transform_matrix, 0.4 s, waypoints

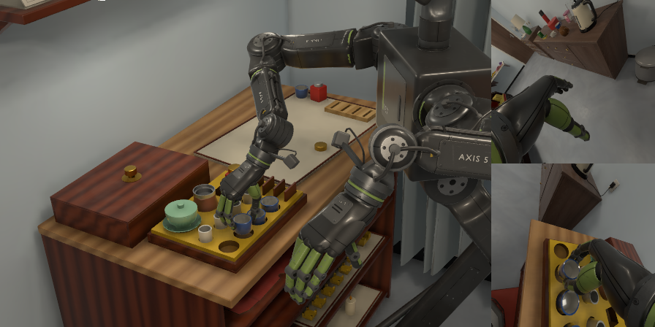R 438 -15 874, 1 0 -100, 92 38 1, 38, tips 15 20 124, 24 73 125, 6 72 126, -10 43 56, -22 42 51. L 341 489 1097, 0 0 -100, -92 -38 0, 96, tips 15 12 123, 21 -106 124, 4 -106 125, -13 -107 122, -28 -104 102. Base. Camera 497 1296 1750, -5 -87 -49, -99 9 -6
right matrix: -0.383 0.924 0.011 0.438 0.924 0.383 0.000 -0.015 -0.004 0.010 -1.000 0.874; gripper: 0.038; thumb: 0.015 0.020 0.124; index: 0.024 0.073 0.125; middle: 0.006 0.072 0.126; ring: -0.010 0.043 0.056; little: -0.022 0.042 0.051
left matrix: 0.383 -0.924 0.000 0.341 -0.924 -0.383 -0.001 0.489 0.001 0.000 -1.000 1.097; gripper: 0.096; thumb: 0.015 0.012 0.123; index: 0.021 -0.106 0.124; middle: 0.004 -0.106 0.125; ring: -0.013 -0.107 0.122; little: -0.028 -0.104 0.102
base: 0.000 0.000 0.000

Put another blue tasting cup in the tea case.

right matrix: -0.384 0.924 0.000 0.437 0.923 0.384 -0.008 -0.018 -0.008 -0.003 -1.000 0.860; gripper: 0.023; thumb: 0.016 0.034 0.121; index: 0.023 0.066 0.124; middle: 0.006 0.066 0.124; ring: -0.010 0.042 0.056; little: -0.021 0.041 0.051
left matrix: 0.383 -0.924 0.000 0.341 -0.924 -0.383 -0.001 0.490 0.001 0.001 -1.000 1.097
